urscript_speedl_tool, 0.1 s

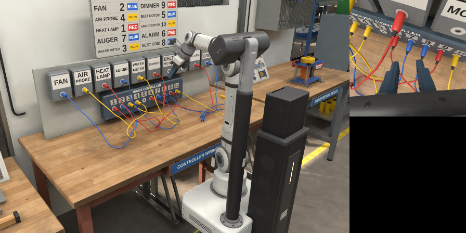R -15 437 1542, -47 85 24, 43 -2 90, 26. Base. Camera 661, 0 40 92, 100 -1 0

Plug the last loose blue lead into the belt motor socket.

speedl(in_tool([-0.102, 0.025, 0.005, 0.33, -0.05, -0.57]), a=5)
rq_move(194)
set_base([0.000, 0.000, 0.00])
